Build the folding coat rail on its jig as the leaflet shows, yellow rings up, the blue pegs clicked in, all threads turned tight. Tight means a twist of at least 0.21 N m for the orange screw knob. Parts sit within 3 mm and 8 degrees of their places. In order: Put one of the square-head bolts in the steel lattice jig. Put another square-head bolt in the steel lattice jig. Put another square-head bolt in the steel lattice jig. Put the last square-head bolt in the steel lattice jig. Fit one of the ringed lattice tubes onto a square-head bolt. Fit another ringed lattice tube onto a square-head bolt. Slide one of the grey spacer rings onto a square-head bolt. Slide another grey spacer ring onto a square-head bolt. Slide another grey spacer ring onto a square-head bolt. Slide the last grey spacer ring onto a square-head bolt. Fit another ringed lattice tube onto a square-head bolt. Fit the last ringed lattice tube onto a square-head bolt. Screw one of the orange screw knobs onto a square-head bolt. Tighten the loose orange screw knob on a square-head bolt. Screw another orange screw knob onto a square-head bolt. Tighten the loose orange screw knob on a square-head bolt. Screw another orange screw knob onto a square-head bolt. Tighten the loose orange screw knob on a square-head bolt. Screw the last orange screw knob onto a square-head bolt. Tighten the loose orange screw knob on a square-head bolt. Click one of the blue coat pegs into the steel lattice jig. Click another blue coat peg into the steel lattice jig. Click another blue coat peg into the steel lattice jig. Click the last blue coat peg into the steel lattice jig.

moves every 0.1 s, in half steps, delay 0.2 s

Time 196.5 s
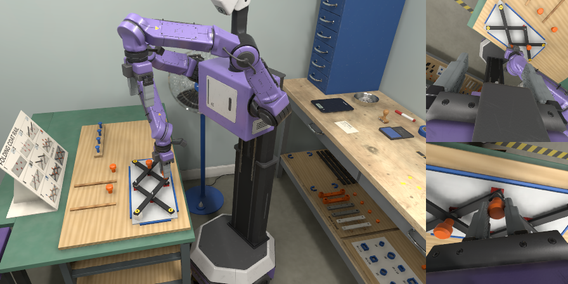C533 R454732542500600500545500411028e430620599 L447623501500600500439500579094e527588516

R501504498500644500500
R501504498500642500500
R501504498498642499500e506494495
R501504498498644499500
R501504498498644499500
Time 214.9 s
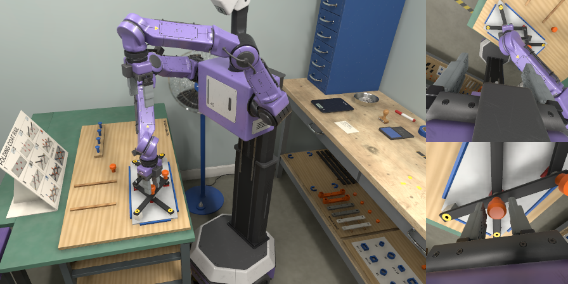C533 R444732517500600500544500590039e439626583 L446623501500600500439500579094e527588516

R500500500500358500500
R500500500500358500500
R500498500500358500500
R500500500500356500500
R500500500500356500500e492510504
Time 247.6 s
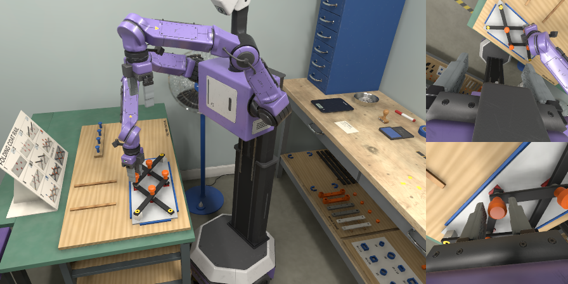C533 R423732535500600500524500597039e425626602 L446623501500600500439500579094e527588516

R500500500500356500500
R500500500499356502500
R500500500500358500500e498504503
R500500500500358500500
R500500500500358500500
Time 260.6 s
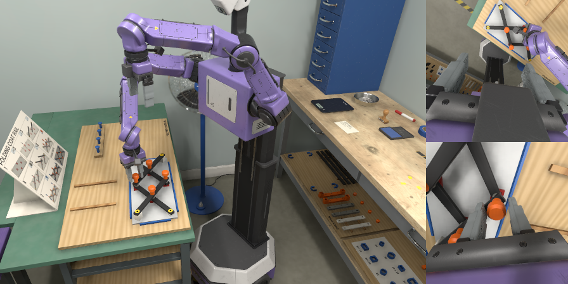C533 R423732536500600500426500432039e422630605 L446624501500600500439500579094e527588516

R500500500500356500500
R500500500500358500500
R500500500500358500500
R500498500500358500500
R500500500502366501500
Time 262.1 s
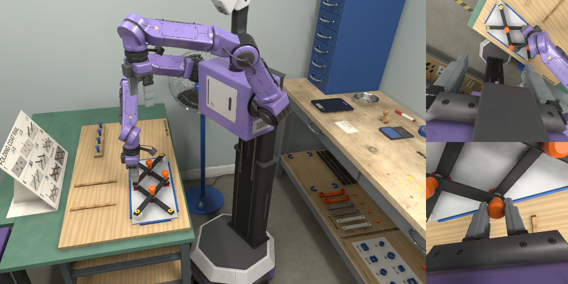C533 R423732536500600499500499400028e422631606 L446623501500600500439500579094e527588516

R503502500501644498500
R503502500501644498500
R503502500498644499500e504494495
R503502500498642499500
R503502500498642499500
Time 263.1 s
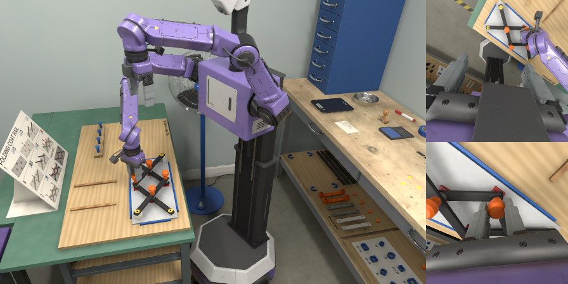C533 R423732536499600500420499561028e423629604 L446623501500600500439500579094e527588516

R501502498498642499500
R501502498498642499500
R501502498498642499500e506490495
R501502498498644499500
R501502498498644499500
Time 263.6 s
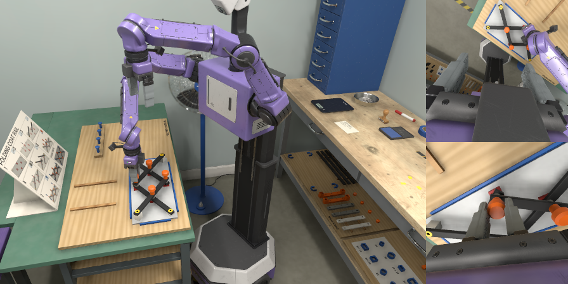C533 R423732536499600500508500600028e424627603 L446623501500600500439500579094e527588516

R501502498498644499500
R501502498498642499500e511486489
R500502500498634499500
R500502500500594500500
R500502500500548500500
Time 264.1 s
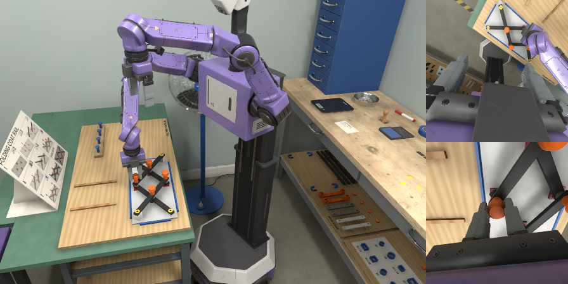C533 R423732536500600500596500526028e426625601 L446623501500600500439500579094e527588516

hold
hold
hold
R500502500500452500511
R500500500500406500500
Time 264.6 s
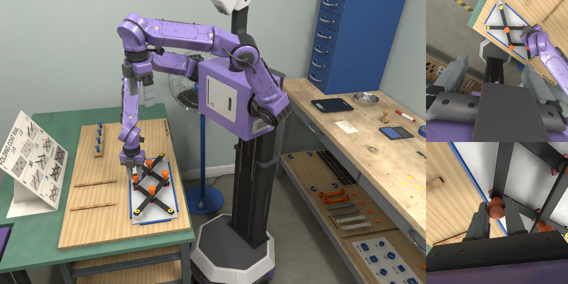C533 R423732535500600500600500495028e427623600 L446624501500600500439500579094e527588516

R500500500500372500500
R500498500499368502500
R500500500499366502500
R500498500500366500500
R500498500500366500500e495506506
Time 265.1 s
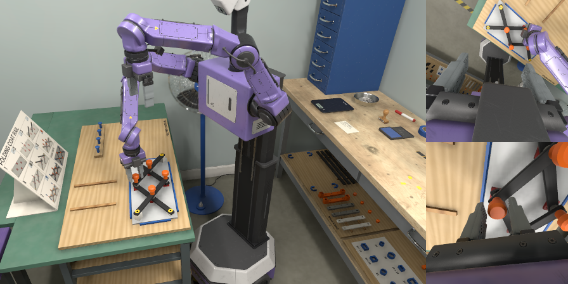C533 R423733536500600500576500565039e425626602 L446624501500600500439500579094e527588516

R500500500500366500500
R500500500500368500500
R500500500500368500500
R500500500499366502500
R500500500499366502500
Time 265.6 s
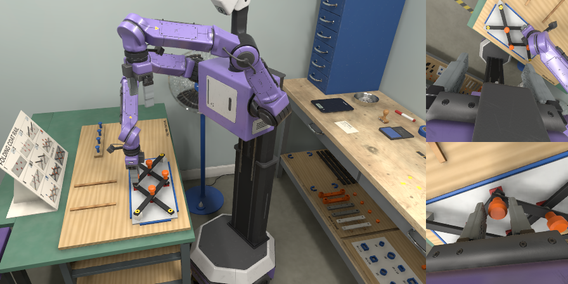C533 R423732536500600500482500598039e424628603 L446623501500600500439500579094e527588516

R500500500499366502500e499502502
R500500500502366501500
R500500500502366501500
R500500500500366500500
R500500500500368500500
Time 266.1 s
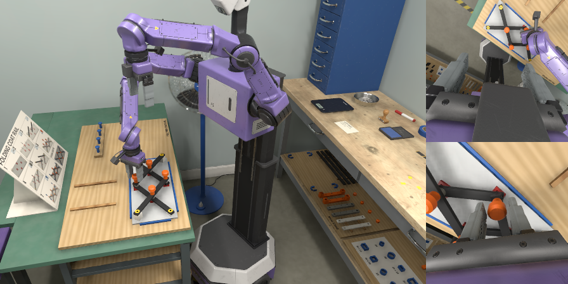C533 R423733536500600500406500534039e423629604 L446624501500600500439500579094e527588516

R502500501500368500500
R502500501500366500500
R500500500500366500500
R500500500500366500500e500500500
R500500500500366500500
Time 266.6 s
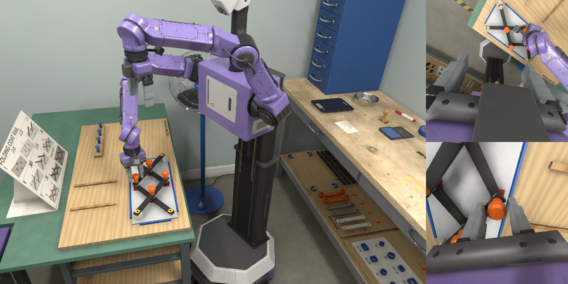C533 R423733536500600500423500436039e422630605 L446624501500600500439500579094e527588516

R500500500500366500500
R500500500502374501500
R500498500502414501500
R500500500500466500461
R500500500500538500500
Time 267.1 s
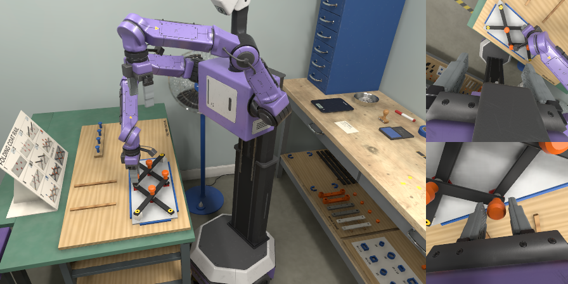C533 R423733536500600500514500401039e422631606 L446624501500600500439500579094e527588516

R500502500500592500500
R500502500500628500500e504494495
R500502500500638500500
R500502500500640500500
R500502500501640498500
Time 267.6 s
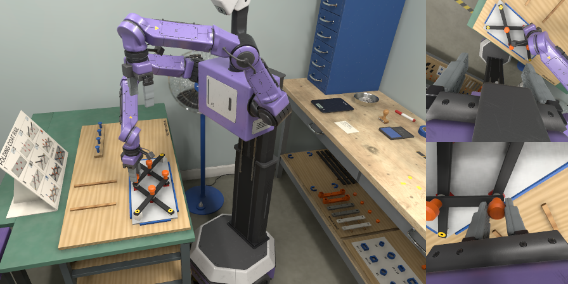C533 R423732536500600499468499405028e422631606 L446623501500600500439500579094e527588516

R502504501501640498500
R502502501501642498500
R503502500501642498500e505494494
R503502500501640498500
R501502498501640498500
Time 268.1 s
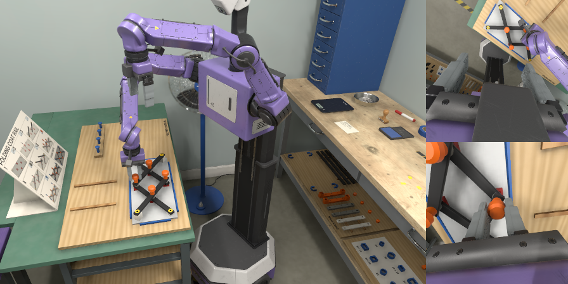C533 R423733536499600499401499485028e422630605 L446623501500600500439500579094e527588516

R501502498498640499500
R501504498498642499500
R501504498498642499500e505492494
R501504498498642499500
R501502498500634500500
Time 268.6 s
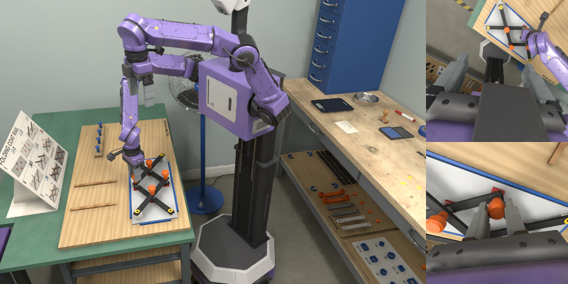C533 R423733536500600500440500580028e423629604 L446623501500600500439500579094e527588516

R501502498500596500500
hold
hold
hold
hold
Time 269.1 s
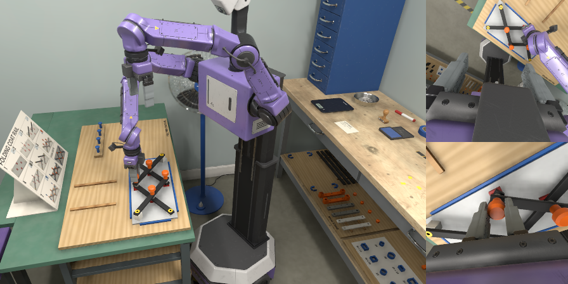C533 R423733536499600500508500600028e424627603 L446623501500600500439500579094e527588516

R501502498501504498516
hold
hold
hold
R500494500
R499486502
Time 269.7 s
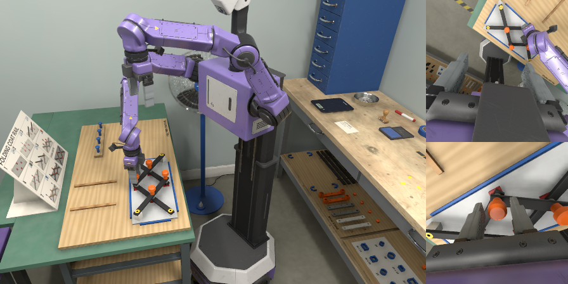C533 R423733535500600500510500599044e424628602 L446624501500600500439500579094e527588516

R500474500
R500460500
R495450514500502500492
R480446540500506500500
R460456572500510500500
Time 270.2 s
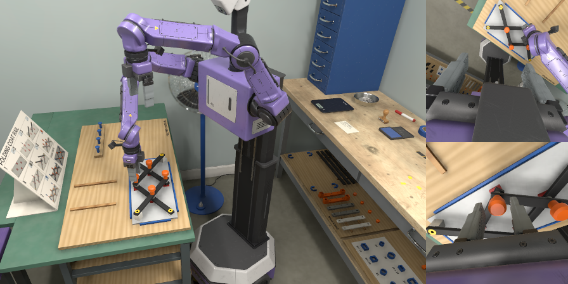C533 R423729535500600500510500599044e424625604 L446624501500600500439500579094e527588516

R438474606500514500500
R427490628500516500500e485478612
R422500637500516500500e491486617
R422500637500518500500e497492616
R422502637501518498500e502500615
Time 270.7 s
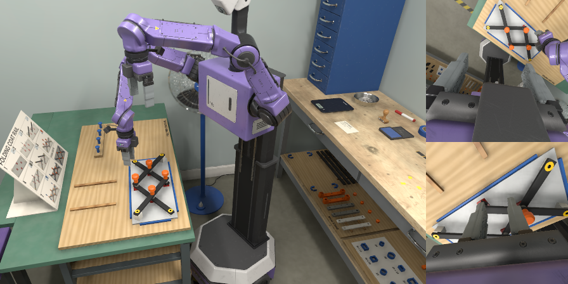C533 R413721552500600500518501598036e421618621 L446624501500600500439500579094e527588516

R421500639503520500500
R421502639503520500500
R421500639502522501500
R421502639502522501500
R420502640502522501500
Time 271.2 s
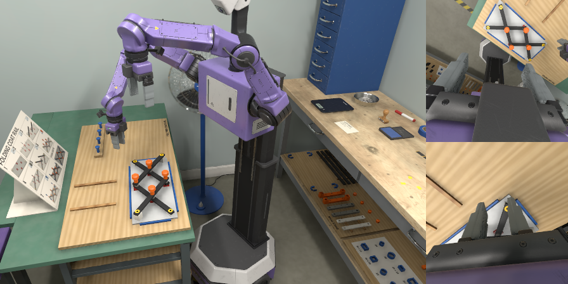C533 R396721583500600499532501595036e422618647 L446624501500600500439500579094e527588516

R418500639502522501500
R418500639503522500500
R420500640503524500500e521522549
R420500640503522500500
R418500639502522501500
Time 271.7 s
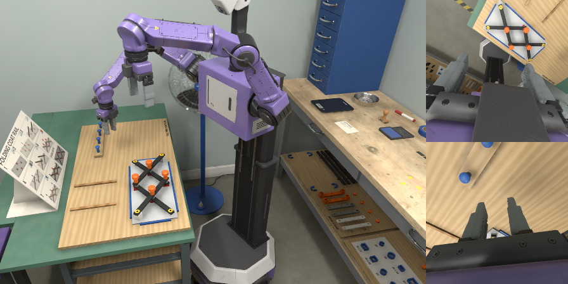C533 R378721613500600499548501588036e427624668 L446623501500600500439500579094e527588516

R418504639502520501500
R420512640502520501500
R426524630502518501500
R436540610503518502500
R455550579503516502500
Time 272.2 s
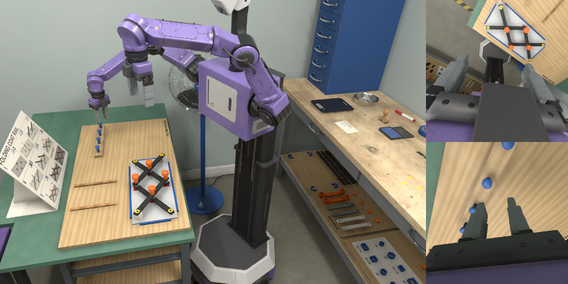C533 R360722644501600498562501579036e429631674 L446623501500600500439500579094e527588516

R472554546503512502500
R486540522502508501500
R494522508
hold
R499500502
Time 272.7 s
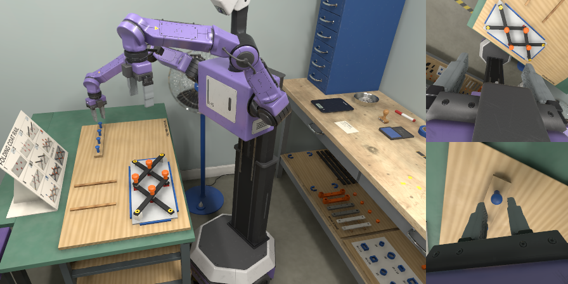C533 R350732660500600499570500571036e425639670 L446624501500600500439500579094e527588517

hold
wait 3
R498498499
hold
hold
R500500500
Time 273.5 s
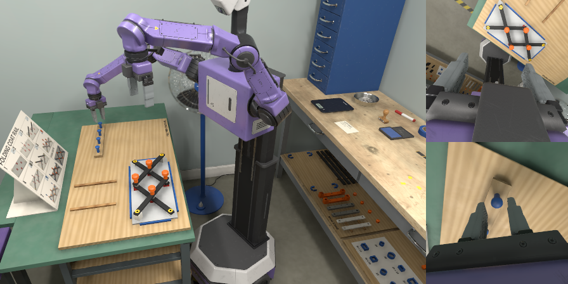C533 R350733661500600500571500571036e424640670 L446624501500600500439500579094e527588517

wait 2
R500508500
R502518501
R503532500
R502538497
R501534498
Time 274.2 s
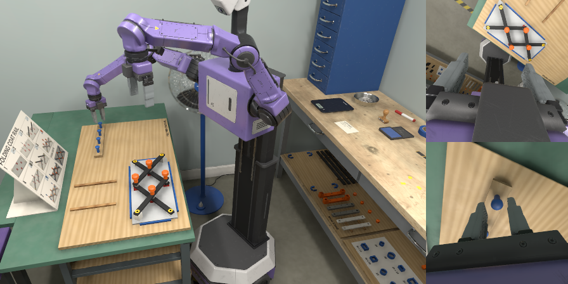C533 R350735661500600500571500571036e424640669 L446623501500600500439500579094e527588517

R501524498
R500512500
R501504498500502500464
R500500500
hold
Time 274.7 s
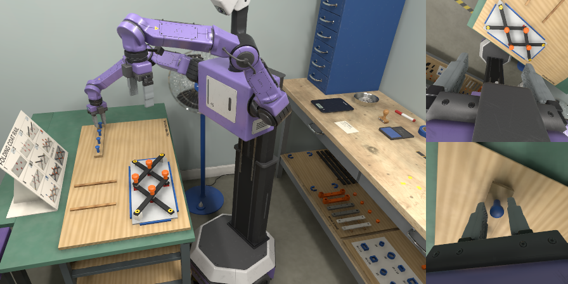C533 R350741660500600500571500571036e422643667 L446624501500600500439500579094e527588516

hold
R500498500
R500484500
R501468498
R509446489
R520432477
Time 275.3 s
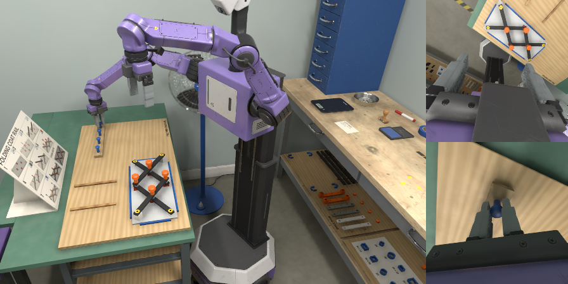C533 R350740660500600500571500570020e422643667 L446624501500600500439500579094e527588516

R543428447e532448537
R564438420
R583456395
R592474384
R595488379
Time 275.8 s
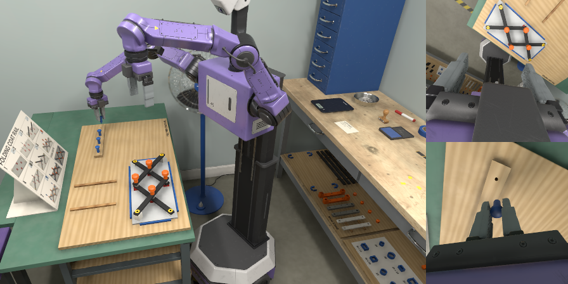C533 R356727652499600500571501570020e428634674 L446623501500600500439500579094e527588516

R595494379
R595498379
R595500379
R595502376
R595500376e475472443
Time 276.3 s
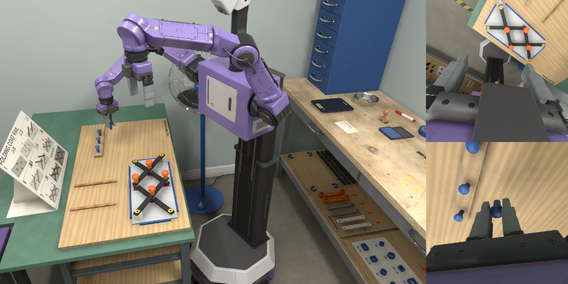C533 R377723626499600500571500570020e431627675 L446624501500600500439500579094e527588516

R595500376
R597502378
R597506378
R593512382
R580524400
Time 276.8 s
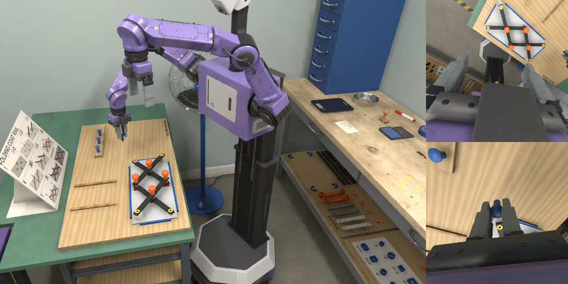C533 R398723599499600501571500570020e426620662 L446624501500600500439500579094e527588517

R564536420
R542542449
R524540473
R510528487
hold
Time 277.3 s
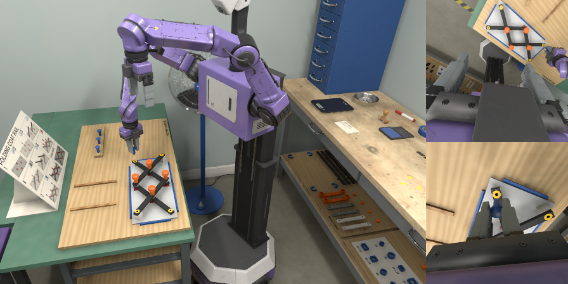C533 R413728580499600501571500570020e420620643 L447624501500600500439500579094e527588517

hold
hold
R496504505
R493510510
R489514511
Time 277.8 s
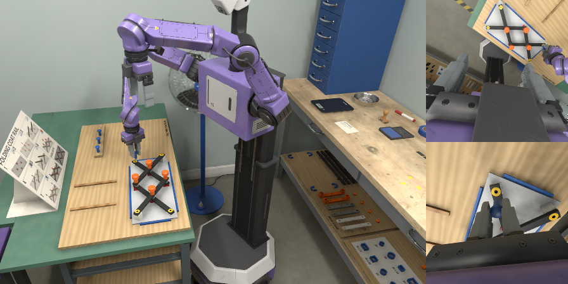C533 R415732577500600500571500570020e419622641 L446623501500600500439500579094e527588517

R490514510
R494514505
R499514502
R500516500
R500516500
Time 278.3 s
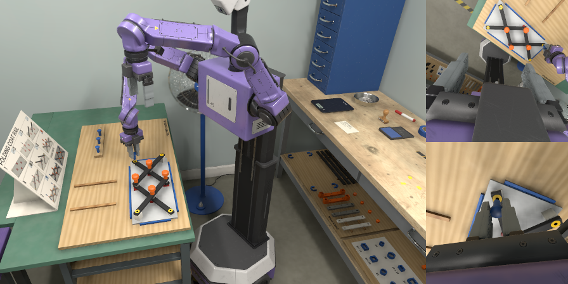C533 R413735579500600500571500570020e419623641 L446624501500600500439500579094e527588516

R500522500
R500528500
R500530500
R500530500
R500526500
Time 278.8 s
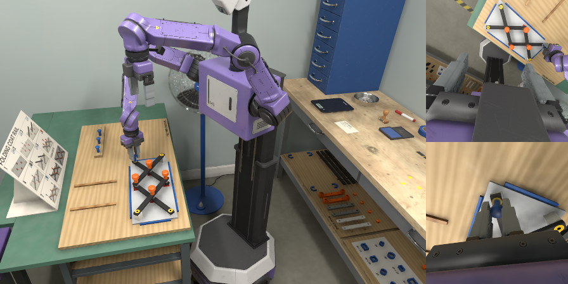C533 R413738579500600500571500570020e418625640 L447623501500600500439500579094e527588516

hold
hold
R500514500
R500504500501500498516
R500502500
hold
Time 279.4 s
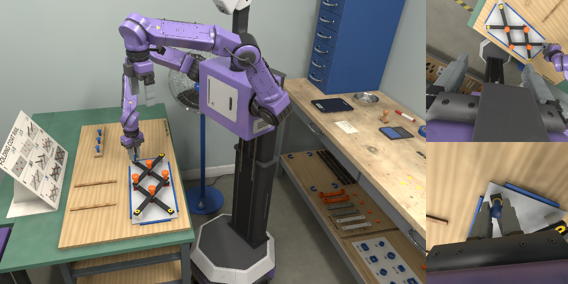C533 R413738579499600500571501570020e418626640 L447623501500600500439500579094e527588516

hold
hold
R502490501
R498482499
R498466499e509478512
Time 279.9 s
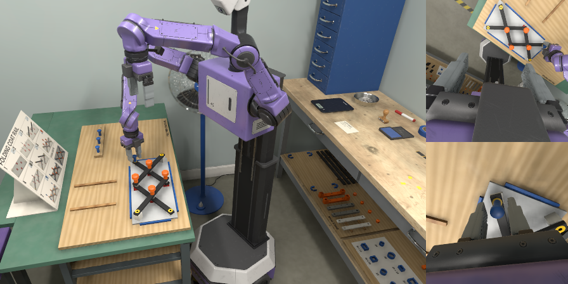C533 R413739579500600500571500570036e418626639 L447623501500600500439500579094e527588516

R498454503e513472520
R484448521e516472538
R463450542e519482557
R434466570e520494576
R411484593e521508581
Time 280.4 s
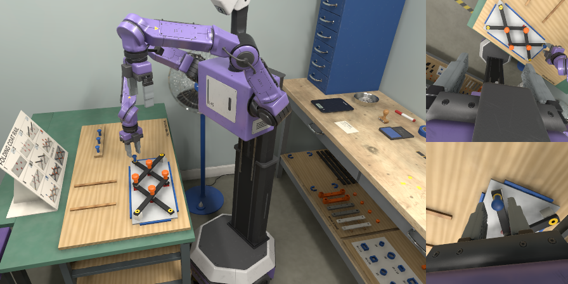C533 R412731580500600500571500570036e420621643 L446624501500600500439500579094e527588516

R400496607500500500500e522516580
R398500610
R398500610
R398500610
R398500610
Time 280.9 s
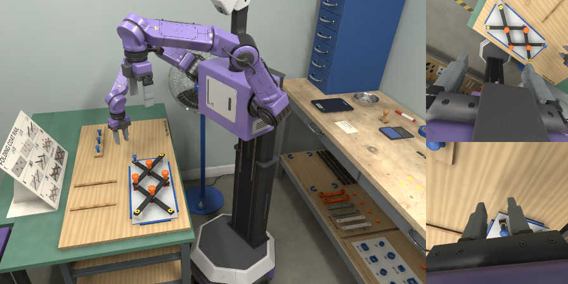C533 R394726600500600499571500570036e425623661 L446624501500600500439500579094e527588516

R398502610
R395502611
R398504610
R407510598
R424520583
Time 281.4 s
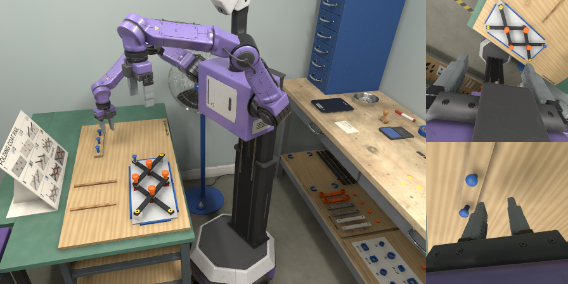C533 R371727624500600499571500570036e427629670 L446623501500600500439500579094e527588516

R445530556
R466534534
R485526513
hold
hold
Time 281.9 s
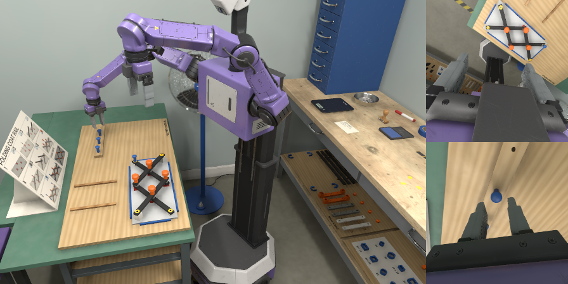C533 R355730640501600499571500570036e423635667 L446623501500600500439500579094e527588517

R500500500
hold
hold
R500510500
R501518498
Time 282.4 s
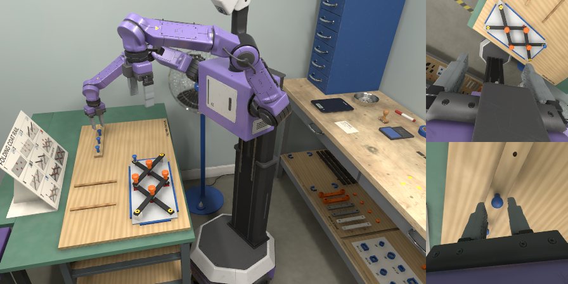C533 R354733641500600500571500570036e423636666 L447623501500600500439500579094e527588516

R503532500
R501536498
R503534500
R501524498
hold
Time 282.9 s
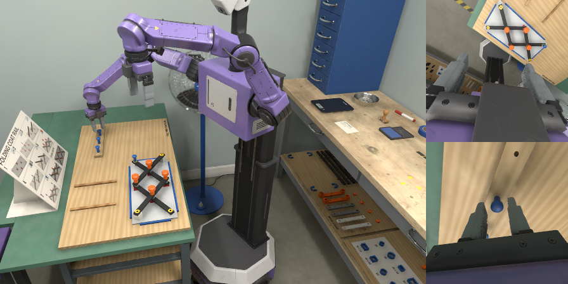C533 R354737641500600500571500570036e422638665 L446623501500600500439500579094e527588516

R500504500500498500464
R500500500
R500500500500500500500
hold
R500498500
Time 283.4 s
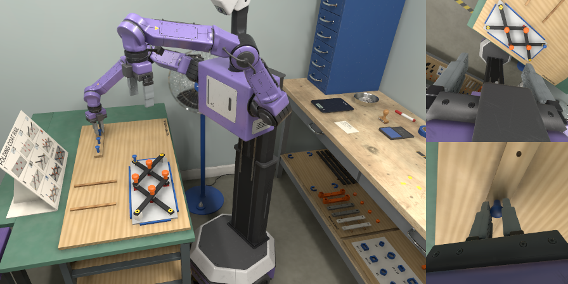C533 R354741641500600500571500571020e421640663 L446623501500600500439500579094e527588516

R500486500
R503468500
R512446494500494500500
R527432485500488500500
R557430465500482500500e536456545
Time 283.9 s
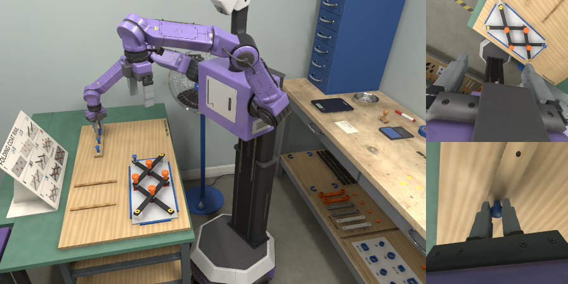C533 R354739641500600500571500570020e422639664 L446624501500600500439500579094e527588516

R589438447501480498500e543454549
R615456432501478498500
R627472426501474498500
R633488423500472497500
R634496421500470497500
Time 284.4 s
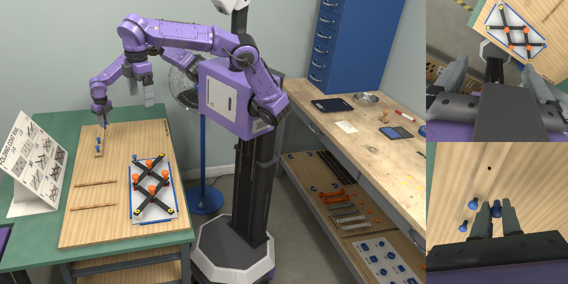C533 R368725633499600500562501579020e430630674 L446624501500600500439500579094e527588516

R634500421500470497500
R633500423501470498500
R633500423500470500500
R634500421498468499500e486482472
R632500420498468499500
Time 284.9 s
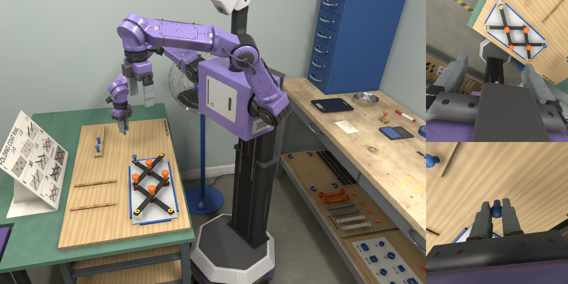C533 R397723615499600500542500591020e434625677 L446624501500600500439500579094e527588516

R632500420500470497500
R631502422500472497500
R628502425500472497500
R614506434498474499500
R597510443498476499500
